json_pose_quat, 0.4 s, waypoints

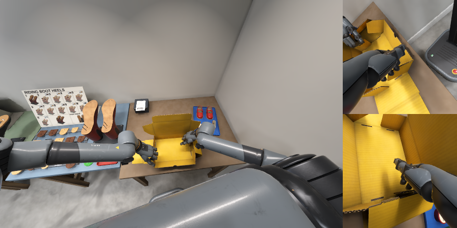R 379 -251 73, -25 -18 -95, 79 52 -31, 0, tips 67 95 80, 27 82 105, 6 85 111, -16 79 105. L 375 65 108, 6 29 -96, 20 93 29, 0, tips 67 -95 79, 27 -81 105, 6 -85 111, -16 -79 105. Base. Head -17 52. Camera 120 -21 806, 59 -18 -78, -30 -95 0
{"right": {"position": [0.379, -0.251, 0.073], "rotation": [0.071, -0.468, -0.870, 0.140], "gripper": 0.000, "thumb": [0.067, 0.095, 0.080], "index": [0.027, 0.082, 0.105], "middle": [0.006, 0.085, 0.111], "ring": [-0.016, 0.079, 0.105]}, "left": {"position": [0.375, 0.065, 0.108], "rotation": [0.016, 0.103, 0.983, 0.148], "gripper": 0.000, "thumb": [0.067, -0.095, 0.079], "index": [0.027, -0.081, 0.105], "middle": [0.006, -0.085, 0.111], "ring": [-0.016, -0.079, 0.105]}, "base": [0.000, 0.000, 0.000], "head": [-0.301, 0.902]}

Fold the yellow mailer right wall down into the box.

{"right": {"position": [0.379, -0.254, 0.068], "rotation": [0.087, -0.465, -0.868, 0.150], "index": [0.027, 0.081, 0.105], "middle": [0.006, 0.084, 0.111], "ring": [-0.016, 0.082, 0.107]}, "left": {"position": [0.402, 0.059, 0.094], "rotation": [0.016, 0.099, 0.984, 0.148], "thumb": [0.066, -0.096, 0.079], "ring": [-0.016, -0.080, 0.106]}, "base": [0.000, 0.000, -0.001], "head": [-0.298, 0.900]}
